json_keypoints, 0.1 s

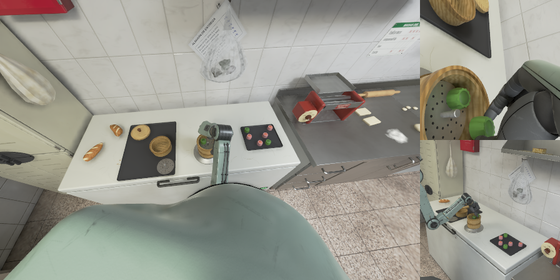R 549 251 154, 47 -6 -88, 12 99 -1, 12, tips 20 33 148, 21 77 150, 8 52 82, -14 50 72. Base. Head 26 56. Camera 94 31 847, 50 25 -83, 44 -90 0
{"arm": {"points": [493.1, 258.6, 260.3, 547.0, 234.9, 154.5, 551.0, 267.1, 154.3], "thumb": [19.9, 33.0, 148.2], "index": [20.8, 76.6, 150.4], "middle": [8.4, 52.4, 81.5], "ring": [-13.5, 49.5, 72.3]}, "base": [0.0, 0.0, 0.000], "head": [0.454, 0.975]}

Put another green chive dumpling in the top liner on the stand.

{"arm": {"points": [493.0, 259.7, 235.3, 547.8, 242.0, 129.5, 550.3, 262.3, 129.4], "thumb": [19.6, 36.7, 147.6], "index": [21.3, 72.7, 149.5], "middle": [8.4, 52.4, 81.4], "ring": [-13.5, 49.4, 72.6]}, "base": [-0.1, 0.0, 0.000]}
